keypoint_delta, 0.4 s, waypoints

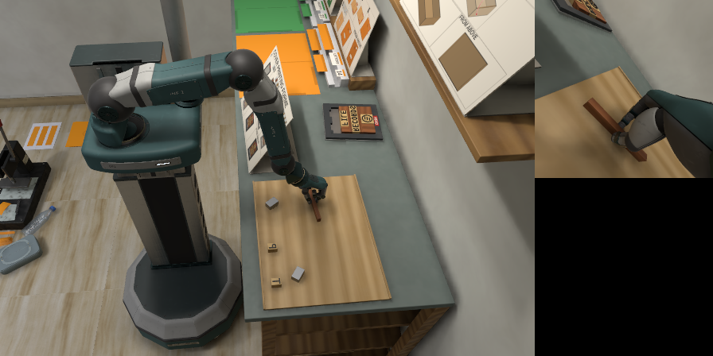R 165 1142 841, 3 99 -12, 98 0 20, 1, tips 15 34 124, 16 57 126, 6 44 66. Base. Camera 1172, 0 77 63, 100 0 0

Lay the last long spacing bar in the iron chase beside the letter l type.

R497489506509498489500498490t500506498i501495498m500500500 B500500500
